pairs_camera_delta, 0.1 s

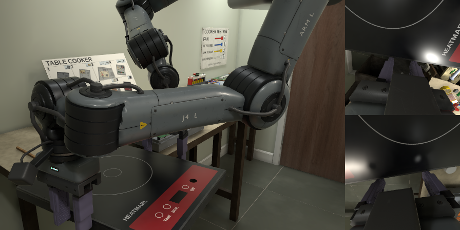R -22 105 748, 0 94 34, -88 -15 45, 94. L -171 180 476, -3 96 28, 88 15 -45, 40. Base. Camera 1195, 2 -95 -30

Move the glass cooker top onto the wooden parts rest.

R: position x=-7 y=+0 z=-13 rotation rx=-1.7 ry=+0.1 rz=+1.2 grip=+1 | L: position x=+3 y=-1 z=+11 rotation rx=+1.4 ry=+0.7 rz=-0.6 grip=-1 | base forward=+0 left=+0 turn_left=+0.0
